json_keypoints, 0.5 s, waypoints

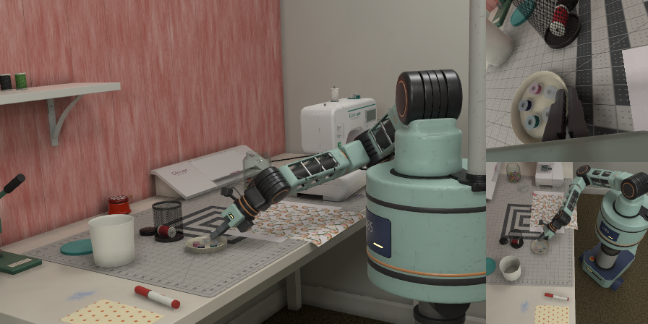R 519 -286 7, 72 -25 -64, -52 -81 -26, 4. Camera 710 1359 525, -17 -97 -18, -98 19 -5
{"arm": {"points": [431.7, -256.4, 83.8, 524.7, -276.7, 9.8, 512.5, -296.0, 3.5]}}

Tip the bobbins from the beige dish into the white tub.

{"arm": {"points": [452.8, -264.7, 150.8, 545.3, -284.9, 76.4, 535.2, -301.4, 71.1]}}
